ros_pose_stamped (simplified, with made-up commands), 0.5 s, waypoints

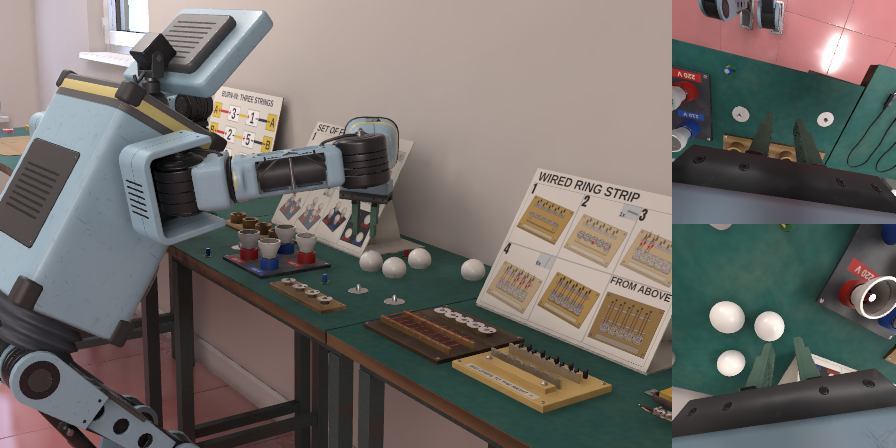R 562 -183 86, 3 7 -100, -57 82 4, 28. L 358 221 133, 0 0 -100, 7 100 0, 28. Base. Camera -726 -1790 603, 58 78 -24, 80 -60 1
right_pose: {position: {x: 0.5622, y: -0.1825, z: 0.0863}, orientation: {x: -0.298, y: 0.954, z: 0.030, w: 0.023}}
right_gripper: {position: 0.0280}
left_pose: {position: {x: 0.3576, y: 0.2209, z: 0.1334}, orientation: {x: 0.035, y: 0.999, z: 0.000, w: 0.002}}
left_gripper: {position: 0.0280}
base: {forward: 0.0000, left: 0.0000, turn_left: 0.000}

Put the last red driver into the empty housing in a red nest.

right_pose: {position: {x: 0.6578, y: -0.1950, z: 0.0674}, orientation: {x: -0.546, y: 0.835, z: 0.045, w: 0.043}}
left_pose: {position: {x: 0.3577, y: 0.2209, z: 0.1334}, orientation: {x: 0.036, y: 0.999, z: -0.001, w: 0.002}}
